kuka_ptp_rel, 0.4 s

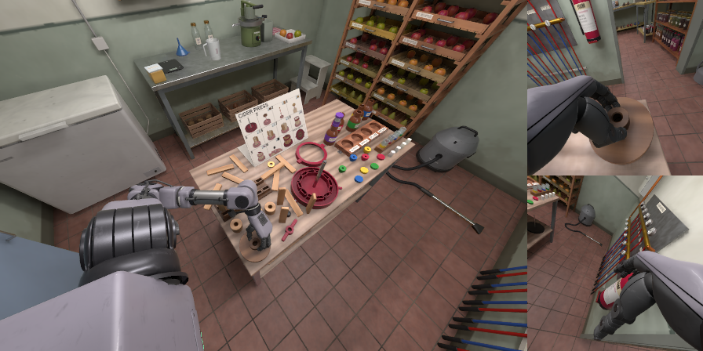R joints 32 93 125 89 -85 35, 423 -451 501, 0 0 -100, 100 0 0, 96, tips 15 -12 123, 26 105 124, 5 106 125, -16 106 122, -40 102 103. L joints -26 47 129 79 -74 -32, 240 257 60, -35 -18 -92, -47 88 1, 35, tips 15 -23 124, 23 -73 125, 5 -72 125, -12 -41 57, -27 -39 53. Torso joints 785. Base. Head 65 54. Camera 190 66 789, 24 53 -81, 91 -42 0

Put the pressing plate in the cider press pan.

L: PTP_REL {A1 7.56, A2 -6.54, A3 7.41, A4 -9.31, A5 -3.73, A6 21.77}
L: GRIP(20.4)
L: SET_middle({middle_x 0.0, middle_y 0.0, middle_z 1.0})
L: SET_ring({ring_x -0.2, ring_y -1.2, ring_z -0.9})
L: SET_little({little_x -0.2, little_y -0.8, little_z -1.1})
